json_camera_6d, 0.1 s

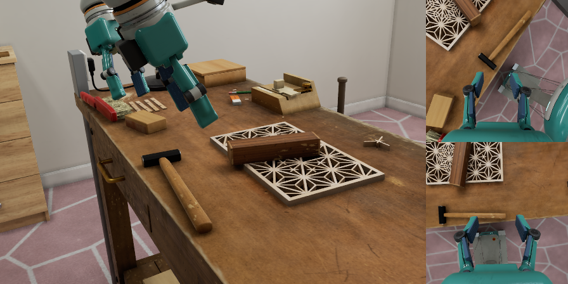R -24 -44 584, 42 78 47, 39 31 -87, 74. L -155 -97 810, 36 93 -2, -53 18 -83, 54. Camera 1209, -6 -93 -37
{"right": {"position": [-0.024, -0.044, 0.584], "rotation": [0.820, -0.547, 0.169, 0.388, 0.313, -0.867], "gripper": 0.074}, "left": {"position": [-0.155, -0.097, 0.810], "rotation": [0.771, -0.309, -0.557, -0.528, 0.180, -0.830], "gripper": 0.054}}

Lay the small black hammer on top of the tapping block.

{"right": {"position": [-0.042, -0.032, 0.541], "rotation": [0.832, -0.502, 0.237, 0.428, 0.308, -0.850], "gripper": 0.074}, "left": {"position": [-0.143, -0.083, 0.807], "rotation": [0.665, -0.336, -0.667, -0.650, 0.180, -0.738], "gripper": 0.054}}
